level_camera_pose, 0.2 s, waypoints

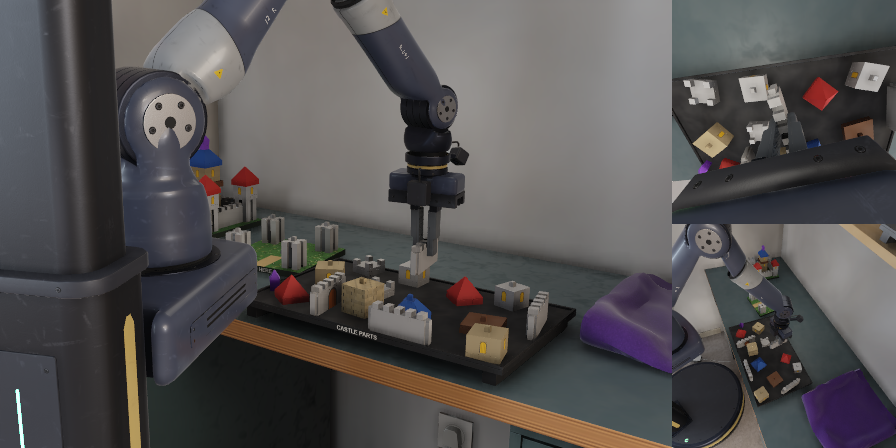R 145 360 1258, 1 100 0, 90 -1 -44, 13. Base. Camera 1202, 0 25 97, 100 -1 0
R536590564501600500590499456013 B500500500

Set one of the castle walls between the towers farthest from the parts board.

R532581569501600500590500456000
